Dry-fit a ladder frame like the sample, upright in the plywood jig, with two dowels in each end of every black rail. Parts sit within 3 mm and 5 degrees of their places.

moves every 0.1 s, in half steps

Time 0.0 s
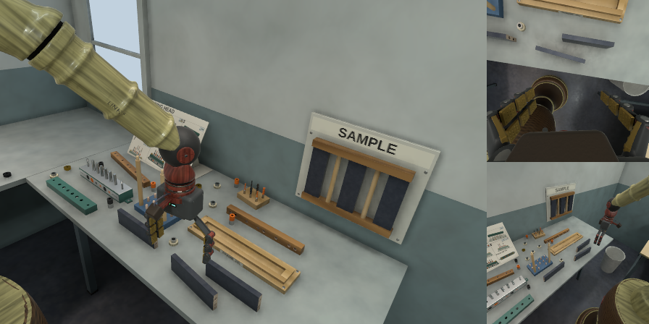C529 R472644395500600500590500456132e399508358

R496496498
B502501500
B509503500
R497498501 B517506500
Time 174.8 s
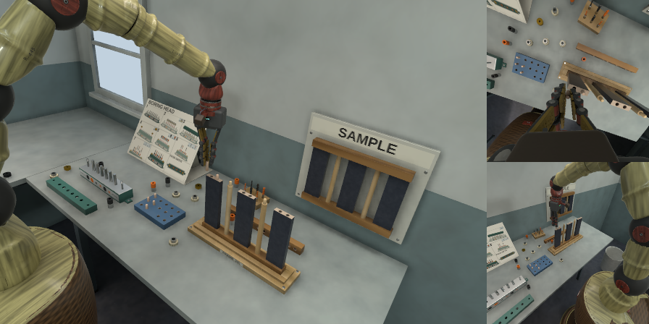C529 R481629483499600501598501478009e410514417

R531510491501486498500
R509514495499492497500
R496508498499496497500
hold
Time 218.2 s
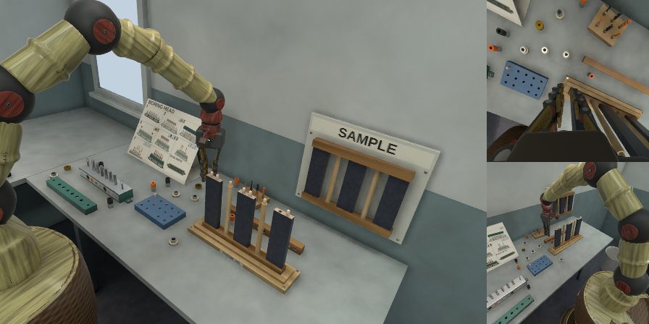C529 R477655500500600500599500484018e417528433

R403546549
R402544546
R399542542
R399542540
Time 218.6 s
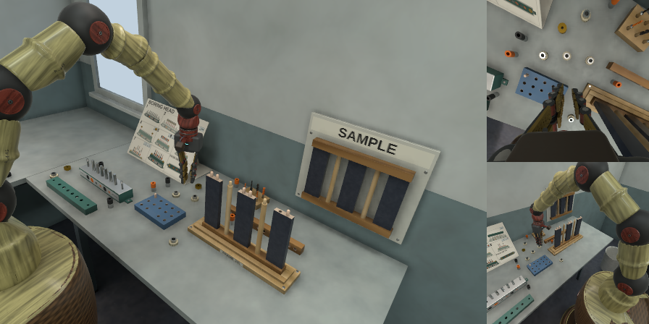C529 R456665510500600500599500484018e410530440

R398544537
R398546535
R406546534
R412550531
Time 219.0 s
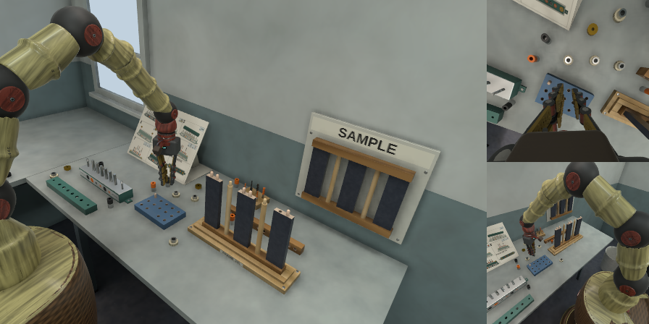C529 R436675518501600500599499484018e402533448

R429550523
R451544519
R474534508
R490522502
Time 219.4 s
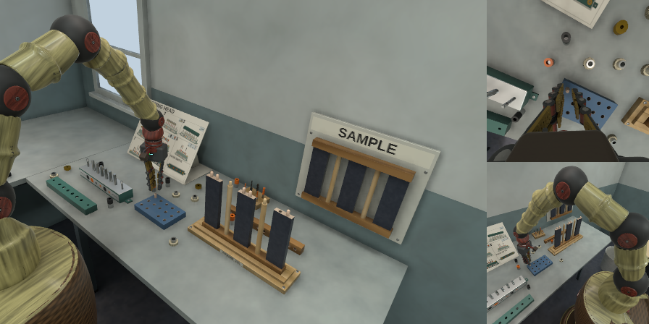C529 R424685522500600500599500484018e398538454

R499508497
hold
hold
hold
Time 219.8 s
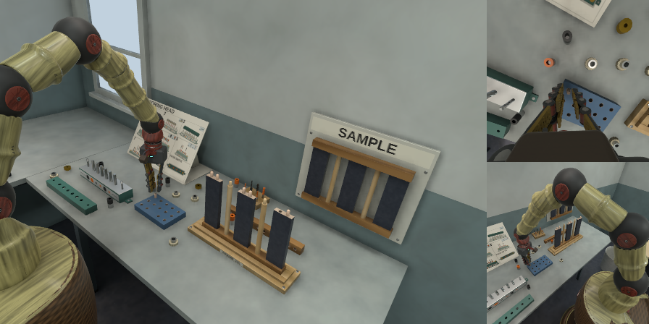C529 R424686522500600500599500484018e399539454

R501498498
hold
R504498497
hold
hold
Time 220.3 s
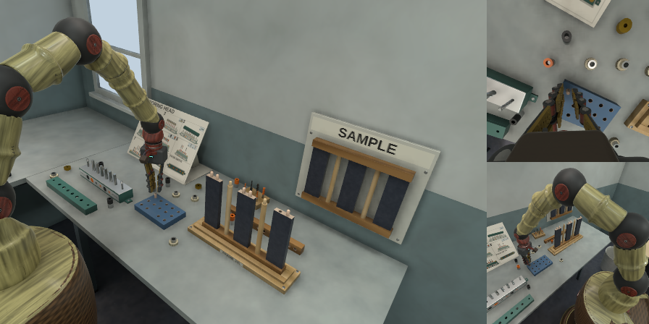C529 R424687522500600500599500484018e399539454

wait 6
R502496496
hold
hold
hold
R502512496
R502526496
R500528496
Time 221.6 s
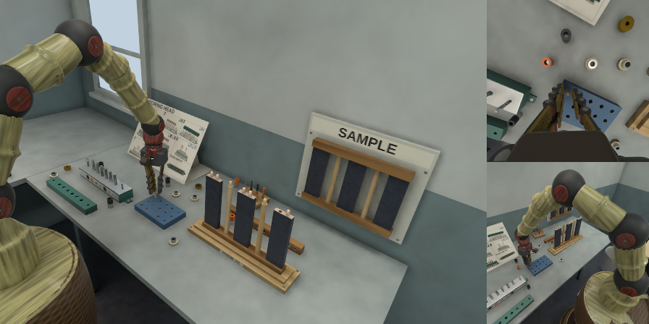C529 R424690522500600500599500484018e400541456

R501518498
hold
hold
R501496498
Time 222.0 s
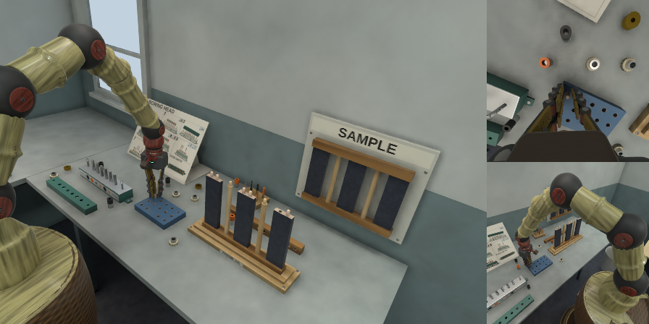C529 R424692522500600500599500484018e400543457

hold
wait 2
R501496498500500500489
hold
hold
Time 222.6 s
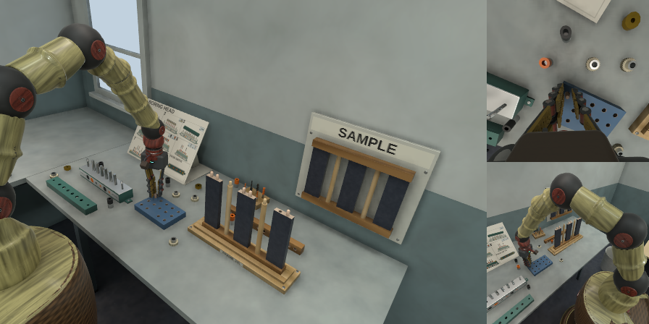C529 R424692522500600500599500484018e400543457

hold
hold
hold
hold
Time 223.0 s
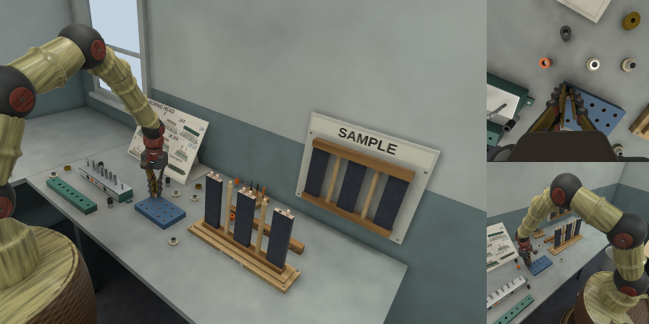C529 R424692522500600500599500484009e400543457

hold
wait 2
R500478496
R502458496
R512436493
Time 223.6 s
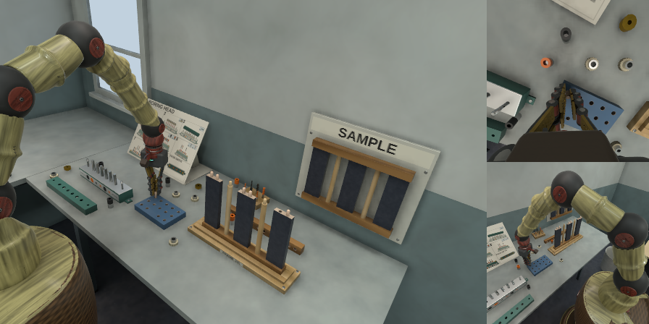C529 R424689522500600501599500484009e399540455

R525428485
R551424478
R574426467
R590434461
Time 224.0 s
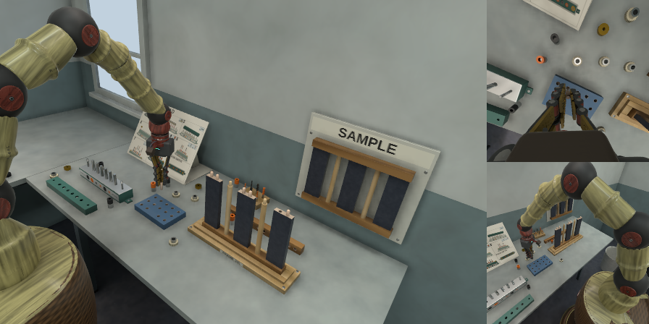C529 R434674518500600501599500484009e402533447

R593442458
R596448458
R595450455
R596448453
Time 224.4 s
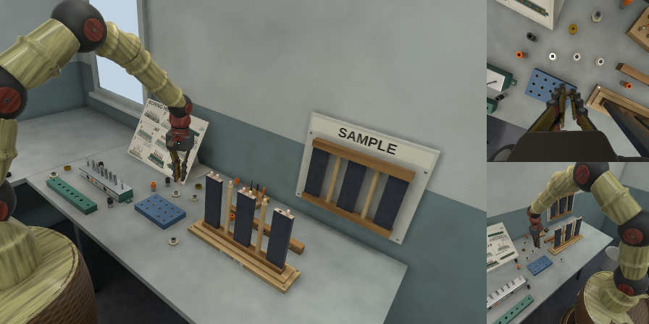C529 R453663510500600501599501484009e409528439

R596448453
R594446452
R592446451
R591446450
